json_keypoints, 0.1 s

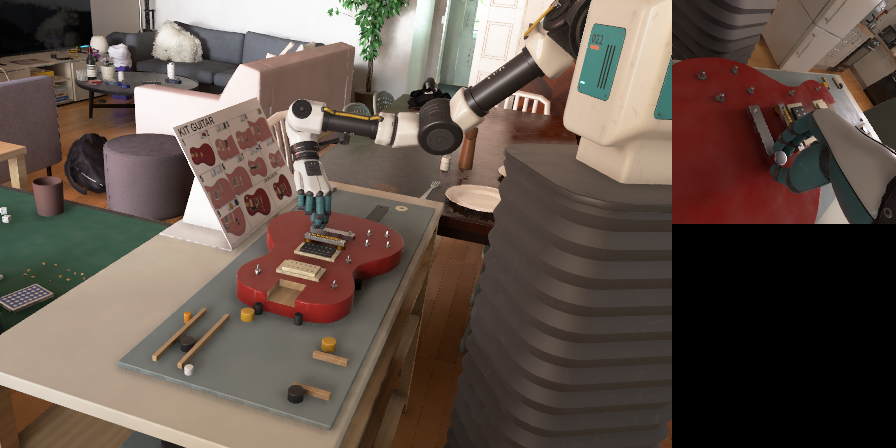R 440 -359 80, 0 1 -100, -19 98 1, 15, tips 15 31 125, 24 62 126, 7 61 126, -10 41 66, -22 40 59. Base. Camera 666 843 604, -20 -90 -40, -98 18 9
{"arm": {"points": [439.4, -360.1, 199.9, 443.1, -376.4, 79.8, 436.5, -342.0, 80.0], "thumb": [14.8, 31.3, 124.6], "index": [24.0, 61.7, 126.1], "middle": [6.6, 61.1, 125.8], "ring": [-9.6, 40.6, 65.5], "little": [-21.7, 39.5, 59.2]}, "base": [0.0, 0.0, 0.000]}

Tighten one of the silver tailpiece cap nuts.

{"arm": {"points": [439.7, -360.4, 199.9, 441.7, -370.1, 79.9, 438.0, -350.0, 79.9], "thumb": [15.8, 45.8, 120.5], "index": [23.1, 53.6, 123.7], "middle": [5.5, 55.8, 123.0], "ring": [-9.6, 40.6, 62.5], "little": [-20.7, 39.5, 56.2]}}
